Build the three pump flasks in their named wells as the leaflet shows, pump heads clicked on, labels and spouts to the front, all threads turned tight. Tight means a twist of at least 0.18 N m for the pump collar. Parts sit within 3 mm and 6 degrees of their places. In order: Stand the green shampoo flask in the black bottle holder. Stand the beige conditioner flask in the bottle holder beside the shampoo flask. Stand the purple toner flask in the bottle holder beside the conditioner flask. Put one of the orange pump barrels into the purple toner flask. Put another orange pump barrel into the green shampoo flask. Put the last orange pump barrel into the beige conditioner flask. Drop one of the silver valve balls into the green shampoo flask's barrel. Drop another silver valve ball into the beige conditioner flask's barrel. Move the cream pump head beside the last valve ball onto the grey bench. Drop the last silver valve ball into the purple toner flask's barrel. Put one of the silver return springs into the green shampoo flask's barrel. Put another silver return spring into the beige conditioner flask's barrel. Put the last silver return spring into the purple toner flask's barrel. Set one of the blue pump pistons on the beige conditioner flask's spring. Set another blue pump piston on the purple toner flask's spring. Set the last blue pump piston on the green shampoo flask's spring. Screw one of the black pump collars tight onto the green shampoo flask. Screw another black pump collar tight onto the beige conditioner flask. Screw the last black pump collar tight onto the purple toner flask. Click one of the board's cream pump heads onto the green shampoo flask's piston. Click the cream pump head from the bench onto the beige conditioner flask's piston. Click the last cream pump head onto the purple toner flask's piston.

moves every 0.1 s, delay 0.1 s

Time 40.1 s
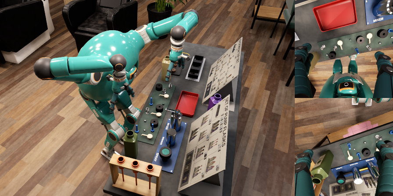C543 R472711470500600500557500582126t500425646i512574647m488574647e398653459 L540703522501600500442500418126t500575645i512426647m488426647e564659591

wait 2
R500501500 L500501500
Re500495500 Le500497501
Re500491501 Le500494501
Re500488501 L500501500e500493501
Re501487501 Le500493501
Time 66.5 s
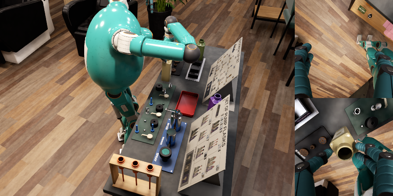C543 R534721582498600499429498430048t500467646i512531646m488532646e556668512 L506693707500600500518500402126t500575645i512426647m488426647e434644724

R500500500t500505500i500496500m500496500
Rm500495500
Rt500506500i500496500
Rt500506500i500496500m500495500
Rt500506500i500496500m500495500
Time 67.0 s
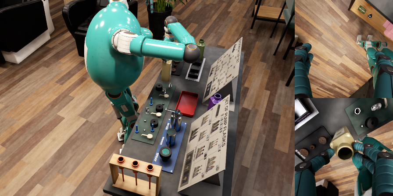C543 R534721582498600499429498430036t500473646i512527646m488527646e556668512 L506693707500600500518500402126t500575645i512426647m488426647e434644724

Rt500506499i500496500m500495500
Rt500506499i500496500m500495500
Rt500501500i500496500m500501500
Rt500501500i500499500m500499500
Rt500508497i500495498m500493498
Rt500516494i500490497m500487496
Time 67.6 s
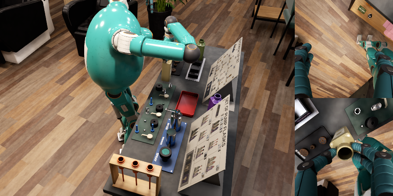C543 R534721582498600499429498430030t500477646i512524647m488524647e556668512 L506693707500600500518500402126t500575645i512426647m488426647e434644724

Rt500515495m500489497
Rm500489497
Ri500490497
Rm500488496
Rt500514495
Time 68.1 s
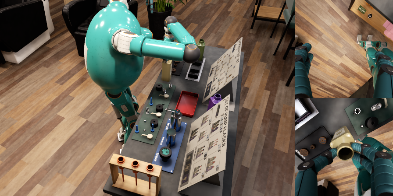C543 R534721582498600499429498430027t500479645i512523646m488523646e556668512 L506693707500600500518500402126t500575645i512426647m488426647e434644724

Ri500489497m500487496
R500498500t500515494
R501490500
R502480501500499500500t500516494i500488497m500487496
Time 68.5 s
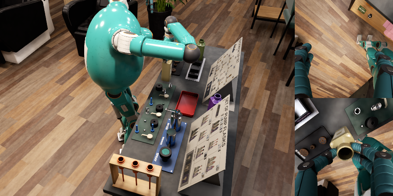C543 R534720582498600499429497430027t500479645i512523646m488523646e556667512 L506693707500600500518500402126t500575645i512426647m488426647e434644724

R506477504500497500500m500486496
R511479507500493500500
R515484508499483500500t500517494i500487496
R516489509499474500500
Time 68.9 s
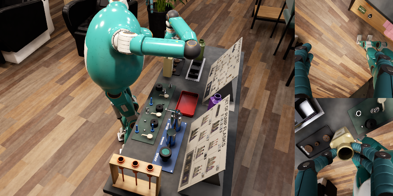C543 R538710584498600498436498423026t500479645i512522646m488523646e557662514 L506693707500600500518500402126t500575645i512426647m488426647e434644724

R516492509500471500500t500518493i500486496m500484495
R517494509500470500500e500487506
R518496509500469500500e500485506
R518496510500469499500
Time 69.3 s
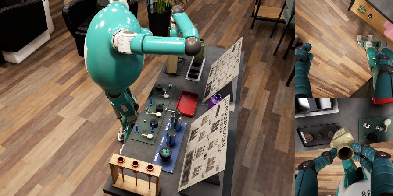C543 R545707589499600497475497403026t500479645i512522646m488523646e557658517 L506693707500600500518500402126t500575645i512426647m488426647e434643724

R517498510500470499500
R518498510500470500500
R518499510500469500500
R518500509500469500500
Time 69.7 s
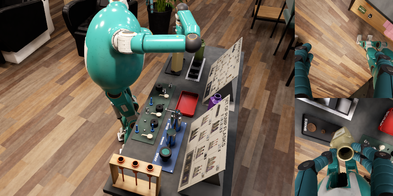C543 R553706593501600497522497402026t500479645i512522646m488523646e558659522 L506693707500600500518500402126t500575645i512426647m488426647e434644724

R518500509500470500500
R518500510500470499500
R518500510500469499500
R517501510500469500500
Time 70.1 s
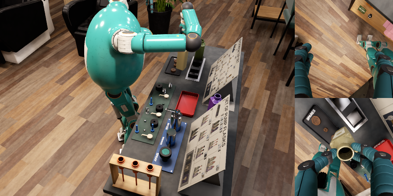C543 R561706598502600498563497423026t500479645i512522646m488523646e559660526 L506693707500600500518500402126t500575645i512426647m488426647e434644724

R517501509500470500500
R518500510500469500500
R518500510500469500500
R518500510500470500500
